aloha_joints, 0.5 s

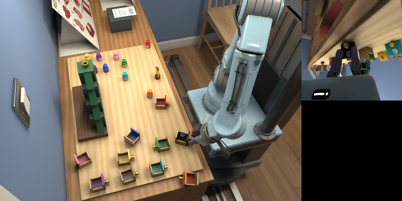R joints -58 12 2 138 -58 50 120, 292 216 849, 38 -29 -88, 60 80 0, 23. Torso joints 379. Camera 552 618 1678, -16 -59 -79, -97 25 0
[-1.011, 0.206, 0.036, 2.416, -1.010, 0.873, 2.101, 0.32, 0.379]

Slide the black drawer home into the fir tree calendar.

[-1.017, 0.241, 0.025, 2.455, -1.057, 0.807, 2.194, 0.22, 0.379]
